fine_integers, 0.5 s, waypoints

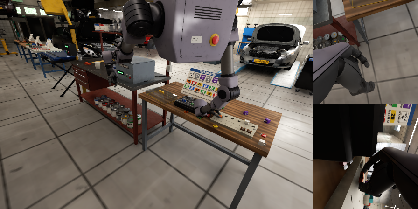R 125 -486 29, -62 -53 -58, 56 -82 15, 11, tips 14 29 124, 22 67 126, 5 44 69, -11 40 61, -27 38 55. L 599 258 217, -46 34 -82, -51 65 56, 24, tips 15 -20 124, 23 -73 125, 5 -44 74, -11 -40 66, -27 -38 59. Base. Camera -567 431 631, 80 -40 -46, -43 -90 4
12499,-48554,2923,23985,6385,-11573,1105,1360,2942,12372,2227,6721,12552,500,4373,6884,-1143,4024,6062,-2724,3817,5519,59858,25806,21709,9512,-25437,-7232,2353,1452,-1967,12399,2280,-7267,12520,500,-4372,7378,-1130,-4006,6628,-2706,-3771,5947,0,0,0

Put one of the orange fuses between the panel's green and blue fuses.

13038,-48025,5711,24101,6467,-11582,0,1632,3519,12192,2117,5815,12340,500,4376,6407,-1149,4151,5619,-2727,3915,5186,59818,25901,21715,9512,-25433,-7243,2362,1439,-1948,12399,2262,-7285,12523,500,-4347,7420,-1117,-3984,6616,-2674,-3775,5974,-3,-3,5
